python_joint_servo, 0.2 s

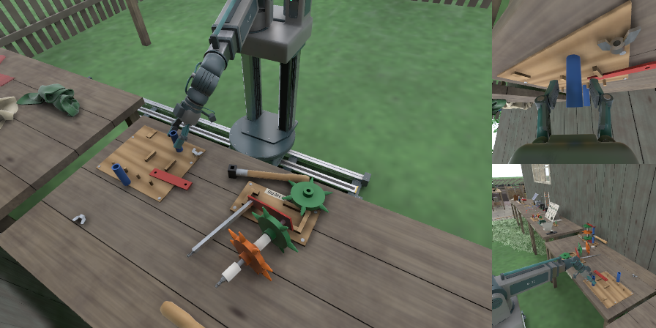R joints -14 81 34 42 -35 -54 57, 696 48 822, 58 -33 -75, 50 87 0, 54. Torso joints 583. Base. Camera 1124 645 1465, -53 -38 -76, -51 86 -7
arm.servo_j([-0.236, 1.419, 0.034, 0.042, -0.602, -0.941, 1.002])
arm.gripper.move(0.054)
torso.move(0.583)
base.move(0.000, 0.000, 0.000)

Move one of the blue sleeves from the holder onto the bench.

arm.gripper.move(0.014)
